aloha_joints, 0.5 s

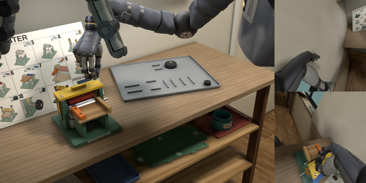R joints 35 26 -23 88 66 -88 -50, 546 -165 178, 0 0 -100, 24 97 0, 20, tips 15 28 125, 24 63 125, 7 63 126, -10 43 56, -22 41 51. L joints 10 83 36 112 87 -101 18, 397 464 514, 0 0 -100, -100 0 0, 96, tips 15 12 123, 21 -106 124, 4 -106 125, -13 -107 122, -28 -104 102. Torso joints 811. Base. Camera 282 738 619, 12 -87 -48, -99 -12 -4
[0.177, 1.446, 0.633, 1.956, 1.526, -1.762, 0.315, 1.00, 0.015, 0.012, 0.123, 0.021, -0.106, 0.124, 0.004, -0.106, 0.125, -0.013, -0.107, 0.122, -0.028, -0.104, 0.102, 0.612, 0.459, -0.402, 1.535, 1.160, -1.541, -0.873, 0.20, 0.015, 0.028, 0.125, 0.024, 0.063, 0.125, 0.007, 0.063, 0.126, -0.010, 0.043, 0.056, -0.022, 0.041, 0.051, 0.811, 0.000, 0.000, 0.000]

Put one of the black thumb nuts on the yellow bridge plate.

[0.177, 1.446, 0.634, 1.957, 1.528, -1.763, 0.316, 1.00, 0.015, 0.012, 0.123, 0.021, -0.106, 0.124, 0.004, -0.106, 0.125, -0.013, -0.107, 0.122, -0.028, -0.104, 0.102, 0.897, 0.244, -0.506, 1.129, 1.119, -1.517, -0.986, 0.05, 0.016, 0.042, 0.121, 0.023, 0.059, 0.123, 0.006, 0.056, 0.123, -0.010, 0.043, 0.056, -0.021, 0.041, 0.052, 0.811, 0.000, 0.000, 0.000]
